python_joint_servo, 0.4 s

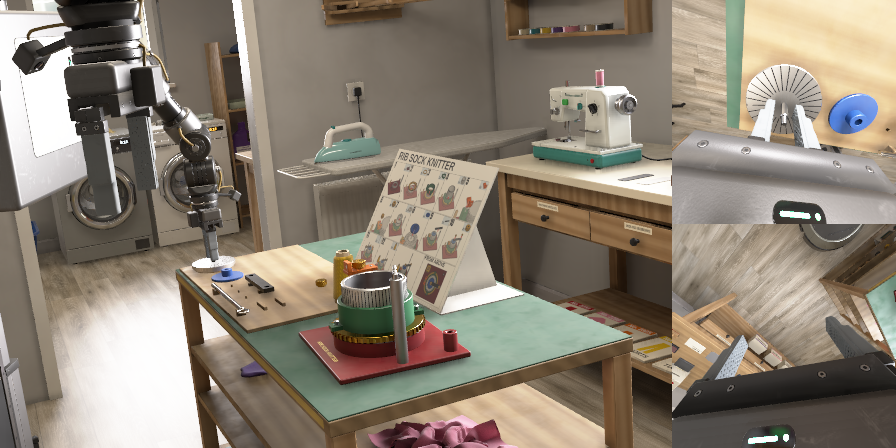R joints -15 128 13 116 -67 30 132, 396 -493 427, 0 0 -100, 0 100 0, 110. L joints 83 95 -144 76 -29 13 -74, 147 753 44, 1 0 -100, 47 -88 0, 26. Torso joints 915. Base. Camera 676 -1294 557, -10 97 -22, 99 8 -10
right.servo_j([-0.268, 2.238, 0.233, 2.017, -1.176, 0.527, 2.296])
right.gripper.move(0.110)
left.servo_j([1.443, 1.660, -2.511, 1.327, -0.510, 0.226, -1.285])
left.gripper.move(0.026)
torso.move(0.915)
base.move(0.000, 0.000, 0.000)

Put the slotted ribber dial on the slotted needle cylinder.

left.servo_j([1.442, 1.658, -2.515, 1.324, -0.505, 0.229, -1.283])
left.gripper.move(0.003)
